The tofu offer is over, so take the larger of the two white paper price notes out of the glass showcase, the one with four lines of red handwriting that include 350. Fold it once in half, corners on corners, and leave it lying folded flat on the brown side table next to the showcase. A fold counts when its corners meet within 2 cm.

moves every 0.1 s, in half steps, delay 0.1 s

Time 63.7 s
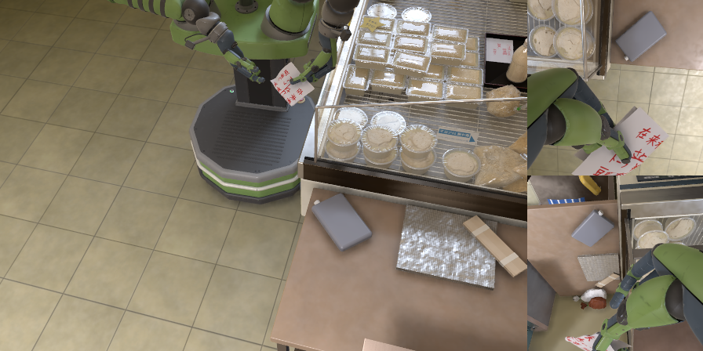C551 R481760544567498426527594521021t517515647i516570644m506533582e357731627 L508755528421553469450415481000t516467646i514453645m507466572e553693636

R498496500t499495499i500501500 L500500500
R490486493t499490498i500507500 L503508486500504496500
R481476485t499487498i500509500 L506518466503510490500
R471468476 L509536442505516484500e501546416
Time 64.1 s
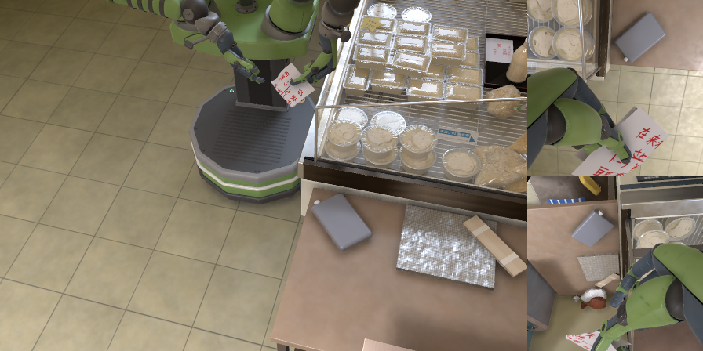C551 R480759543567498426527594522026t517512646i516574644m506533582e356732627 L508756527421554470449416481000t516467646i514453645m507466572e553694635

R467466474m500501500 L508552426505520478500e494560395
R466462472 L507570414504522474500e485572383
R467462474t499497499 L503582410502524472500
R466460472m501500499 L501590410500524470500
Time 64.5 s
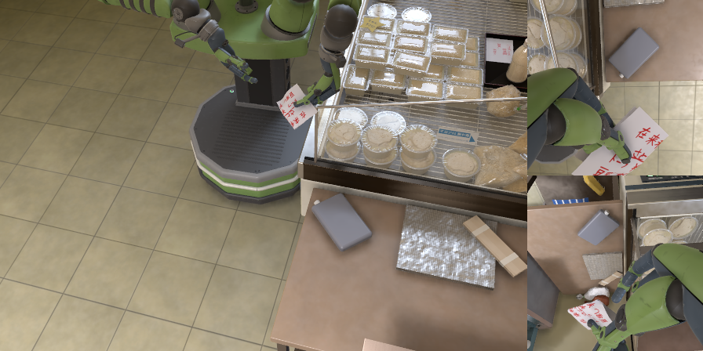C551 R475753538567498426527594522037t516504646i516579644m506533582e354734627 L510766514426565482437424486000t516467646i514453645m507466572e552703619

R466460472t499498500 L499594412500524468500
R467462474 L495594414496526468500
R473468478 L495596416494526466500
R483478487 L495598420490526465500
